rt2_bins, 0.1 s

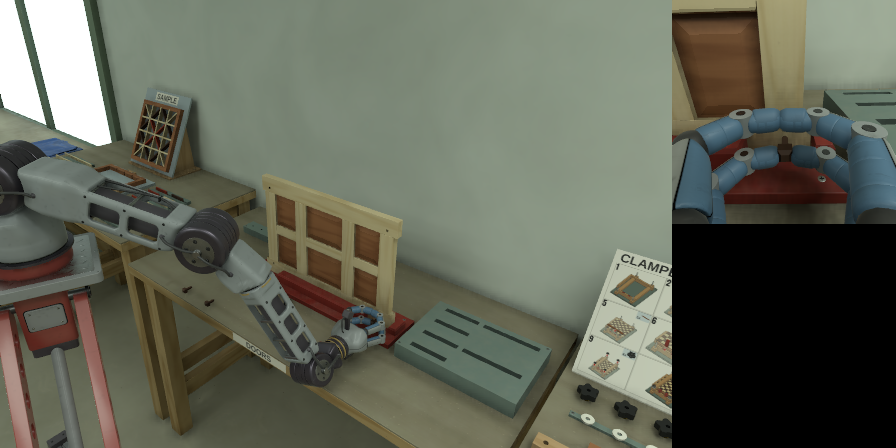R -108 -735 63, 40 -92 0, -92 -40 0, 0, tips 19 -8 128, 18 3 127, -18 13 130, -18 -12 130. Base. Camera -993 -146 872, 79 -42 -45, -46 -89 1

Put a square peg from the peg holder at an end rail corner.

0 128 128 128 128 128 128 253 128 127 128 128 130 129 128 129 128 128 127 128 128 128 128
